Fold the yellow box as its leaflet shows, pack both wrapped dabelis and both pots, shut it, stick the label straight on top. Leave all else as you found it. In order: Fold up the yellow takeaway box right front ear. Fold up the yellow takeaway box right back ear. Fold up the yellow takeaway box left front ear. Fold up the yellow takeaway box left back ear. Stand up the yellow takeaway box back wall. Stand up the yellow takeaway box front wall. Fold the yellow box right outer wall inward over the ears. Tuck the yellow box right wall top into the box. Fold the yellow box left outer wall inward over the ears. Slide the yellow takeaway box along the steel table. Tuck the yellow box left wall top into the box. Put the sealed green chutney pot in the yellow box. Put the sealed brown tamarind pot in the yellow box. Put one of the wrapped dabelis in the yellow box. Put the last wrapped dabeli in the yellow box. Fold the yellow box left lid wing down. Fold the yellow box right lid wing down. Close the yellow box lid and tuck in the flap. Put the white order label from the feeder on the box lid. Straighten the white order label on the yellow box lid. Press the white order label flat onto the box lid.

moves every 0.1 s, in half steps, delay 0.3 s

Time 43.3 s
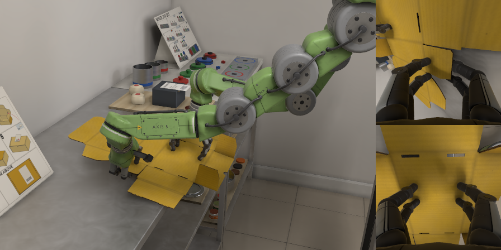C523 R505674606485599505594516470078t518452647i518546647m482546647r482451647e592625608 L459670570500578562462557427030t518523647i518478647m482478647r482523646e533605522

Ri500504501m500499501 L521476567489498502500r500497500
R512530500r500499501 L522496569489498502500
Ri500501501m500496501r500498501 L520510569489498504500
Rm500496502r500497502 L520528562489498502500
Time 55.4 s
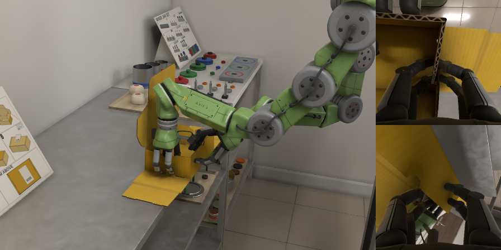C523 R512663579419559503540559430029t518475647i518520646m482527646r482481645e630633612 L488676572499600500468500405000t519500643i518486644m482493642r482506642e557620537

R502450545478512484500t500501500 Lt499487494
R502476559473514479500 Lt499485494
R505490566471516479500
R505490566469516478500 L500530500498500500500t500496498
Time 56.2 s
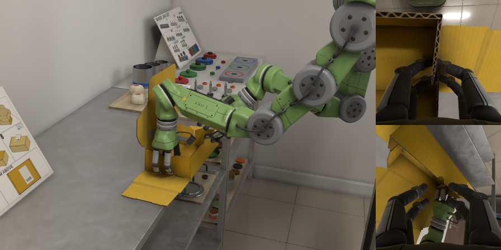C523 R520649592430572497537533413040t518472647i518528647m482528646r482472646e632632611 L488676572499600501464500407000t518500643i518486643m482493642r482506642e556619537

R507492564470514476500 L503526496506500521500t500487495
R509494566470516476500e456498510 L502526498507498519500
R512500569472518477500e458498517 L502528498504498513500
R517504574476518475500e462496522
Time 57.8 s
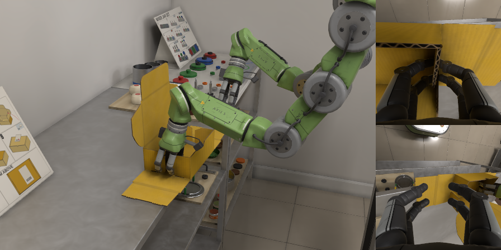C523 R539652653478588457479453414040t518472647i518528647m482528646r482472646e606620630 L488676572480598508464500407000t519499642i518486642m482492643r482506643e567626532

R493598484483502507500
R484570465
R477536447
R476512441
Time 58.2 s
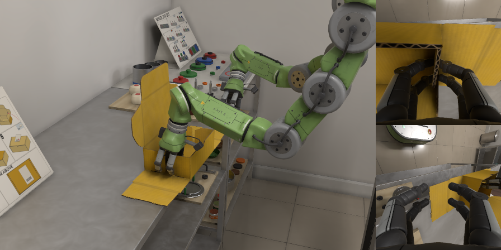C523 R542668660478577439473436428040t518472647i518528647m482528646r482472646e604618638 L488676572480598508464500407000t519499642i518486642m482492643r482506643e567627532

R483500460500500500500
R493500484
hold
hold
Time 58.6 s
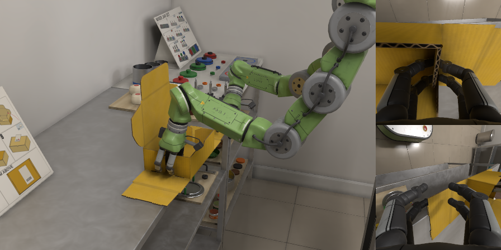C523 R538677651476574438474433430040t518472647i518528647m482528646r482472646e605622634 L488676572480598508464500407000t519499642i518486642m482492643r482506643e567627532

hold
R498468498502500498500
R499434494507502497500
R494416487509500497500
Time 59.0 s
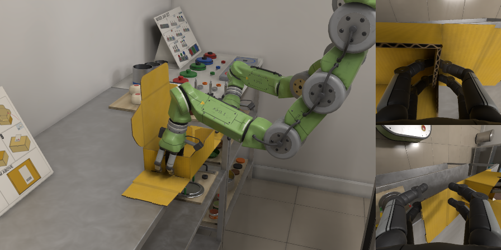C523 R538677649476574437474433431040t518472647i518528647m482528646r482472646e605623633 L488676572480598508464500407000t519499642i518486642m482492643r482506643e567627532

R490420478507500497500
R483424469505500497500
R481428460505500497500r500502500
R476434451507498497500r500503500
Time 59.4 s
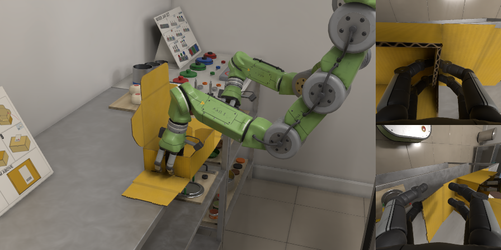C523 R538666648476577441473436428040t518472647i518528647m482528646r482471647e606621631 L488676572480598508464500407000t519499642i518486642m482492643r482506643e567627532

R473440445507498495500r500504500
R472448438507500495500 Lt499497499
R471456434507500497500r500504499 Lt499496498
R468466429507500497500r500504499 Lt498494497
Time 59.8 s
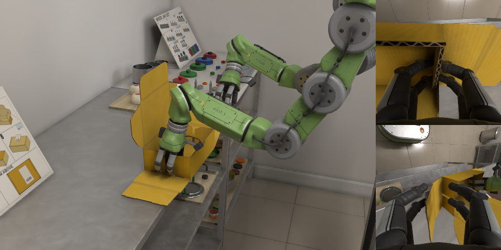C523 R535651640478580445472440425040t518472647i518528647m482528646r482470647e607616627 L488676572480598508464500407000t519499642i518487642m482492643r482506643e567627532

R466474425507498497500 Lt498492497
R465486423507498495500 Lt498490497
R465496421509500495500r500503499 Lt498488497
R467510423511500496500
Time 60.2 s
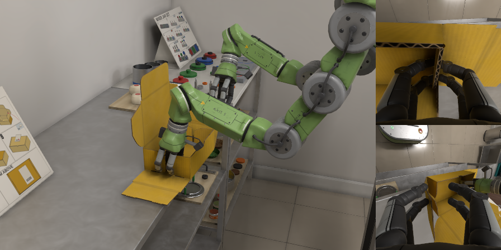C523 R530641627480584449470446422040t518472647i518528647m482528646r482471647e605612622 L488676572480598508464500407000t519500641i518487642m482492643r482506643e567627532

R468522427513500496500
R472534440511500496500
R481534460509500495500
R499508508500500500500
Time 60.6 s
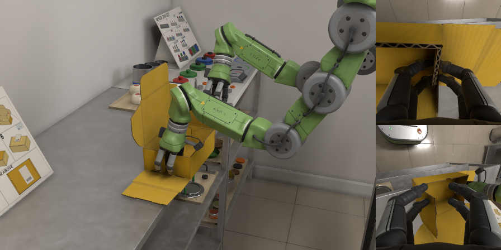C523 R524640611483588456469452418040t518472647i518528647m482528646r482472646e603612618 L488675572480598508464500407000t518499642i518486643m482492643r482506643e567627532

R519478554491500505500r500503500
R530466584487500506500
R532472593485500503500
R532480595487500504500r500499501
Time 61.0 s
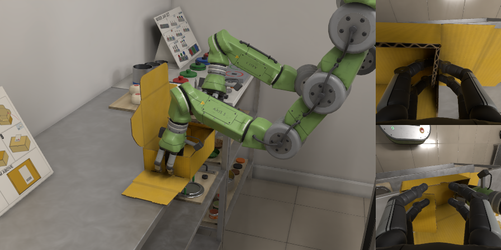C523 R521645603485591461468458415040t518472647i518528647m482528646r482474646e601614615 L488675572480598508464500407000t518498642i518486643m482492643r482506643e567627532

R532486593487500504500e513468529 Le513504496
R532492593489498504500r500499500e511458528 Le513502496
R531496587491498503500r500499500e507456528 Le513504496
R521500556496500501500e505474519
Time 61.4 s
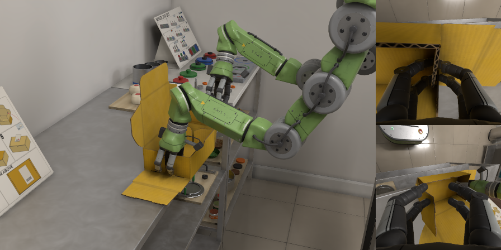C523 R528638621481586453469449420040t518472647i518528647m482528646r482474646e604610620 L488675572480598508464500407000t518498643i518486643m482492643r482506643e567627532

R506502523e501490506
Re500498500
hold
R497502506498500500500t500497500i500503500m500503500r500497500 Lt501499498
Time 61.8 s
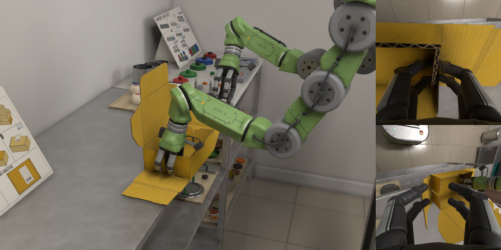C523 R534637637479582447471443423040t518472647i518528647m482528646r482473647e606603626 L488675572480598508464500407000t518498643i518486643m482492643r482506643e567626532

R506502548487500504500t500492500i500508500m500508500r500491500e494478525 Lt500499499i500509498e511508496
R513508588478500508500t500490500i500511500m500510500r500489500e486460554 Le511510496
R502534594472500511500i500508500e475470571 Lt500498500
R481564572472500511500
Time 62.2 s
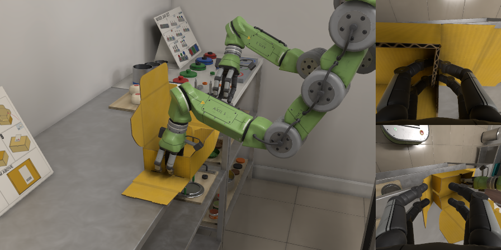C523 R534637638479582447471443423041t518471647i518529647m482529646r482472647e606602626 L488675572480598508464500407000t518499642i518486643m482492643r482506643e567626532

R460588544474500510500
R446598521478502508500
R442600508480502509500
R446596507482502509500e445512557 Le511504496
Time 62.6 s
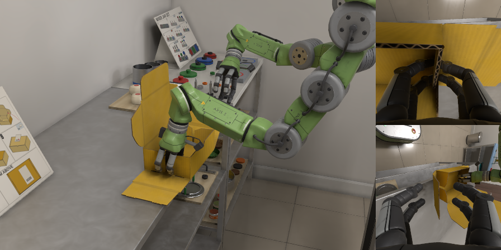C523 R534643654475569432476427436061t518462647i518538647m482538646r482462647e601598639 L488676572479598508464500407000t518500642i518487642m482492643r482506643e568627532

R460570505489502506500e455492547
R480534500e478492521
R486502485e502506486
R484482465
